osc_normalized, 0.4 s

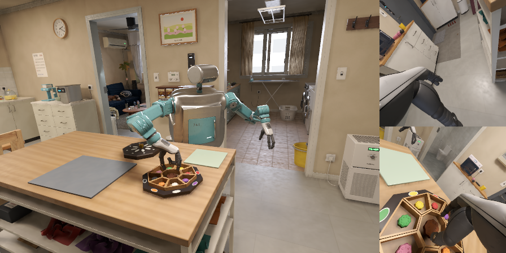R 646 -319 915, 0 0 -100, 44 90 0, 28, tips 15 17 124, 15 77 126, 7 44 74. L 332 387 815, -19 0 -98, -98 0 19, 96, tips 15 12 123, 21 -106 124, 4 -106 125. Base. Camera 1461 -458 1337, -92 26 -28, 28 96 -4

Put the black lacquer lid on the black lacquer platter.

[0.000, 0.000, 0.000, 0.000, 0.000, 0.000, -0.58, 0.005, -0.156, -0.003, 0.033, 0.144, 0.001, -0.011, 0.242, 0.299, 0.000, 0.000, 0.000, 0.000, 0.000, 0.000, -1.00, 0.000, 0.000, 0.000, 0.000, 0.000, 0.000, 0.000, 0.000, 0.000, 0.000, 0.000, 0.000]
